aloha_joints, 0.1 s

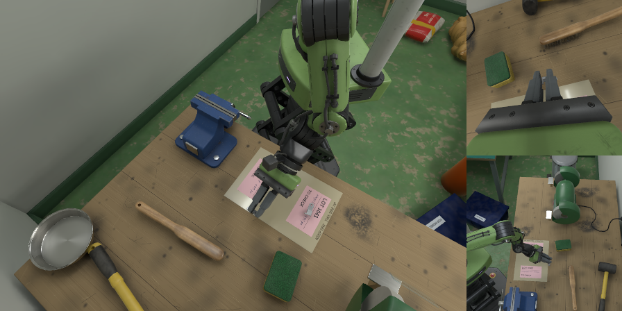R joints -56 66 22 111 45 -41 -147, 308 435 74, 59 49 -64, 64 -77 0, 12. Torso joints 225. Camera 402 641 688, -9 -51 -85, -98 18 0
[-0.977, 1.148, 0.382, 1.942, 0.779, -0.717, -2.568, 0.13, 0.225]

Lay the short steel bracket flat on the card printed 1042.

[-1.021, 1.132, 0.353, 2.147, 0.925, -0.825, -2.321, 0.00, 0.225]
